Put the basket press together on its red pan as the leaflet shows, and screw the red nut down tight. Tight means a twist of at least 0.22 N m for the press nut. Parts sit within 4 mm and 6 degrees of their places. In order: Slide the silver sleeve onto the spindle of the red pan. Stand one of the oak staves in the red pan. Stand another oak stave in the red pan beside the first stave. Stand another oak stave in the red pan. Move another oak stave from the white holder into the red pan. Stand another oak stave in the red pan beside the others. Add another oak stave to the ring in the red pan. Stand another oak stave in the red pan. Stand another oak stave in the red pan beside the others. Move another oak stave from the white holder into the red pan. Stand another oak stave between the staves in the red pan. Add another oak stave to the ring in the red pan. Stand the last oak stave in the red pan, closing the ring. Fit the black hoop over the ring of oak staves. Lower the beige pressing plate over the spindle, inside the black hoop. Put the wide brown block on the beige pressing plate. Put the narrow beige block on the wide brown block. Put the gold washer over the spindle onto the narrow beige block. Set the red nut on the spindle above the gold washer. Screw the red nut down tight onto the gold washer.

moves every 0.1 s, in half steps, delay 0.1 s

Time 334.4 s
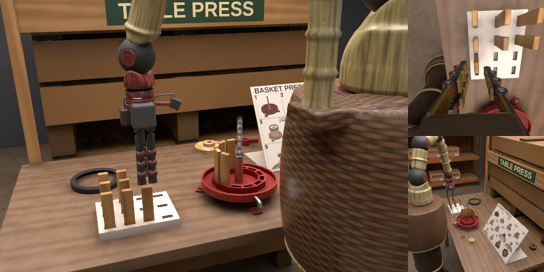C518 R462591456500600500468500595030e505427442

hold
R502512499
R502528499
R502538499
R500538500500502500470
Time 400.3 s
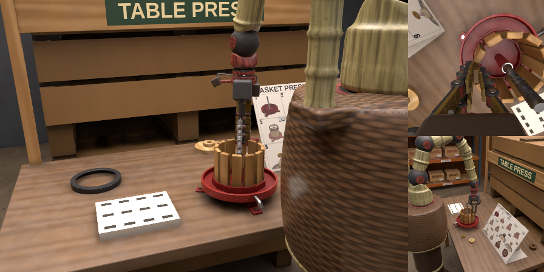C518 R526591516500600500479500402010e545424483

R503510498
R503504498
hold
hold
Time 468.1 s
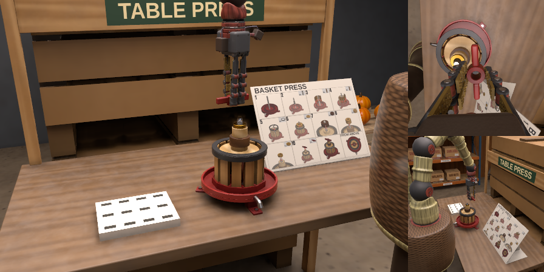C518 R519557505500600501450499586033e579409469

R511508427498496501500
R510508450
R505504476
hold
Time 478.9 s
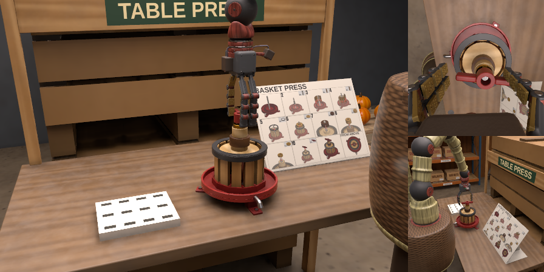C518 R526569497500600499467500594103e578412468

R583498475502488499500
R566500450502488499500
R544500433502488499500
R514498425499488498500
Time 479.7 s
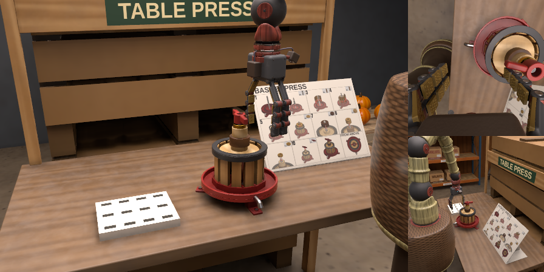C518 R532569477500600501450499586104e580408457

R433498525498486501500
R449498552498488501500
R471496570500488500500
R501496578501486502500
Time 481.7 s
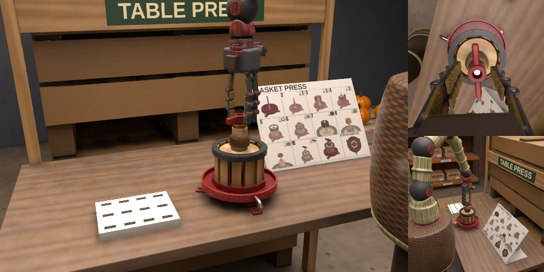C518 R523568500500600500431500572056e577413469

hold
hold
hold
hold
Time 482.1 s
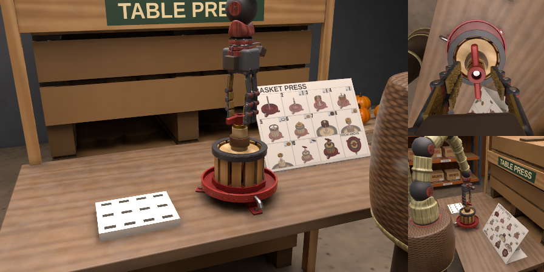C518 R523568500500600500431500572056e577413469

hold
R503496501
hold
hold
hold
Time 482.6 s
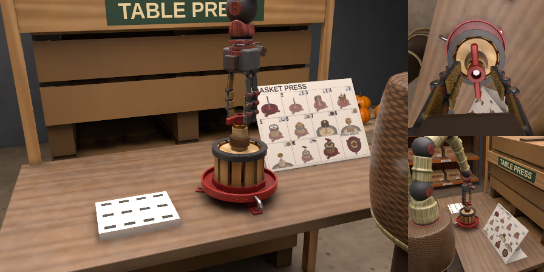C518 R523568500500600500431500572056e577413470

R503496498500514500500
R502496499500526500500
R502498499501532502500
R501498497501532502492
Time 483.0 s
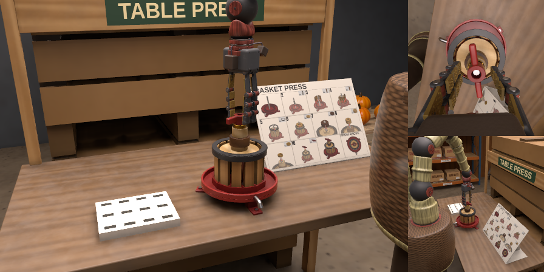C518 R523568500500600500440500580056e577413470

R502496496500532500500
R502496499500528500500
R503496501500518500500
hold
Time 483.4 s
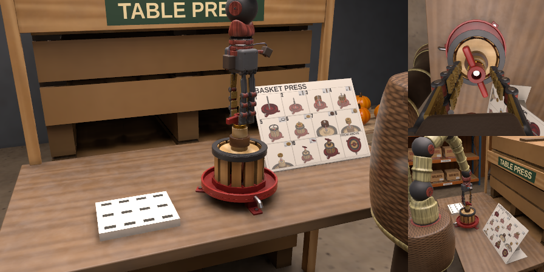C518 R522568500500600500459500591048e577413469

hold
R503496498500500500470
hold
hold
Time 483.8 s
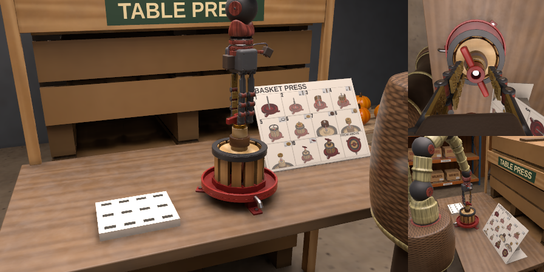C518 R523568500500600500460500592042e577413469

hold
hold
hold
R503498498500502500500
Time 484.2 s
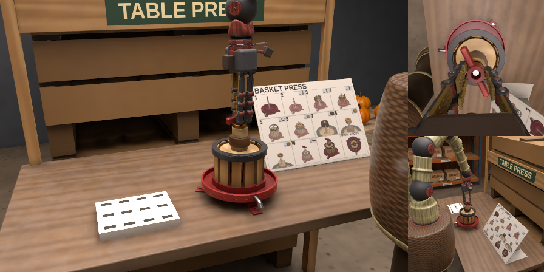C518 R523568500500600500460500592033e577413469

R503498498500512500500
R503498498500522500500
R503498498500528500500
R503498498500530500500
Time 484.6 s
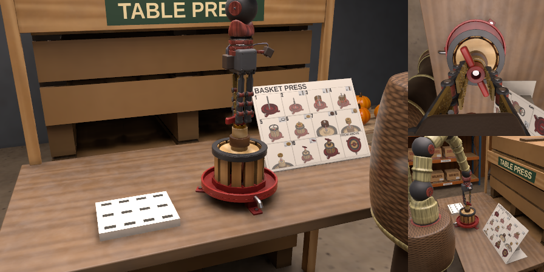C518 R523568500500600500470500595033e576413469

R503498498500530500500
R503498498500530500500
R503498498500528500500
R503498498500528500500
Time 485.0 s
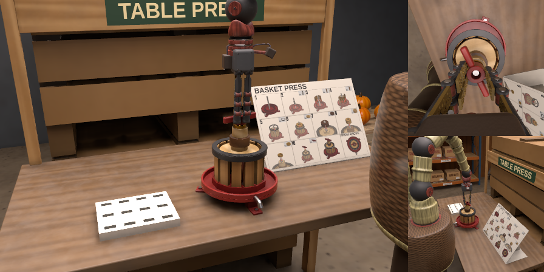C518 R523568500500600500492500600033e576413469

R503498498501524502500
R502498496501520502500
R502498496500516500500
R502498496500516500500
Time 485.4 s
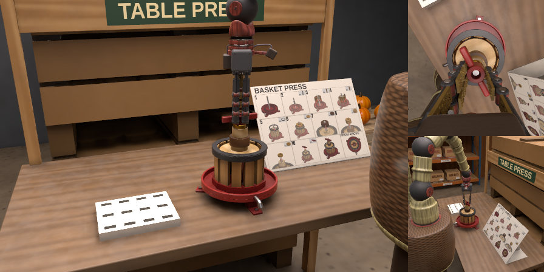C518 R523568500500600501507499600033e577413469

hold
hold
hold
R503496498500500500500
hold
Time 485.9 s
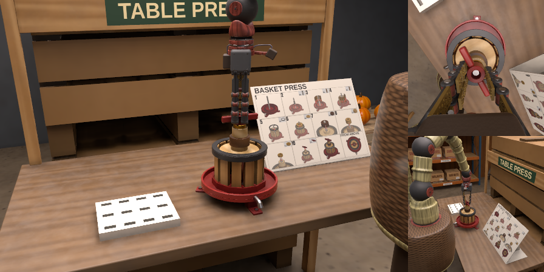C518 R523568500500600501512499599033e577413469

hold
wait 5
R503496498500500500527
R503496498500502500500
R501496497498504501500
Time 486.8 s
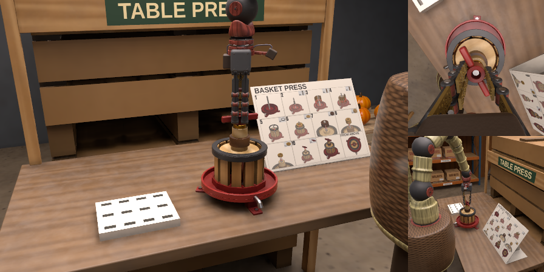C518 R523568500500600501512499599034e577413469

hold
hold
hold
hold
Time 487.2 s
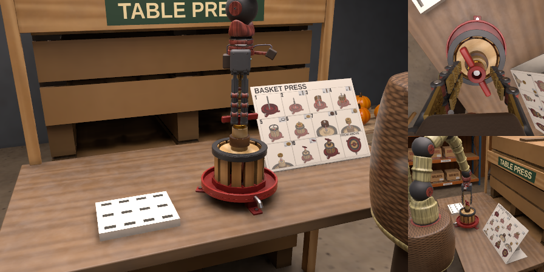C518 R522568500500600500513500599060e577413469

hold
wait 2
R503476498
R505454497
R509430495
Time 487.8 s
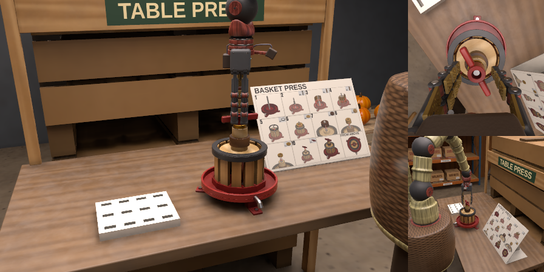C518 R522565500500600500513500599060e579410468

R517416490
R525408488
R532410484
R536422479
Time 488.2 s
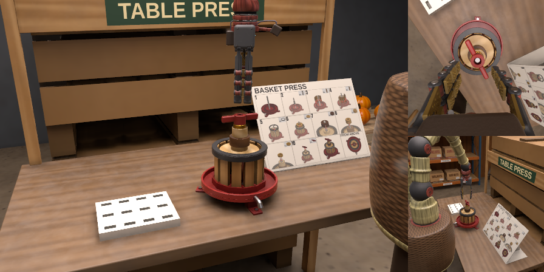C518 R526548498499600500513500599060e590399462

R536436479
R531454482
R523468487
R512484493
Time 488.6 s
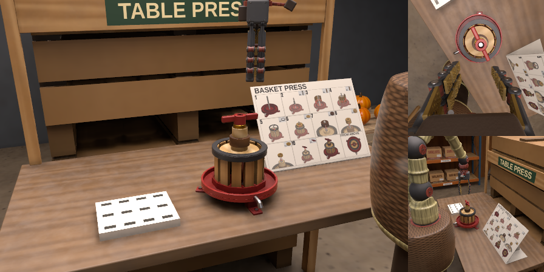C518 R533536494499600500513500599060e599393457

hold
R503498498
hold
hold
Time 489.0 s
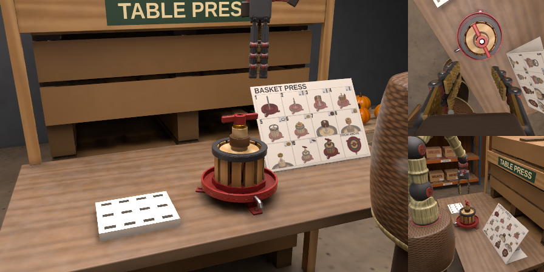C518 R533536494500600500513500599060e600393456

hold
hold
hold
hold
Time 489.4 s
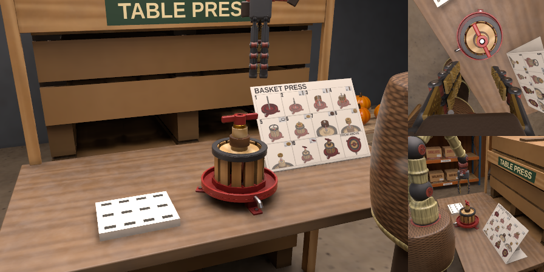C518 R533535494500600500513500599060e600393456

hold
hold
hold
hold
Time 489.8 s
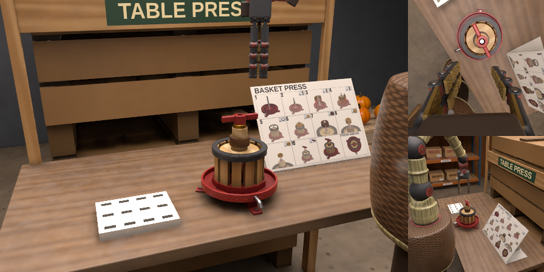C518 R533535494500600500513500599060e600393456

hold
hold
hold
hold
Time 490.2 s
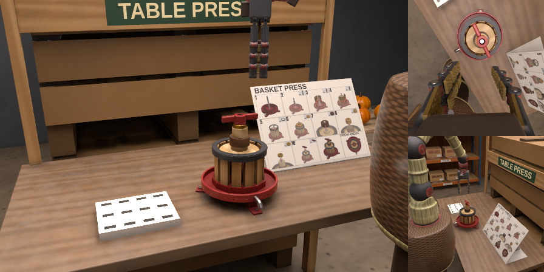C518 R533535494500600500513500599060e600393456

done
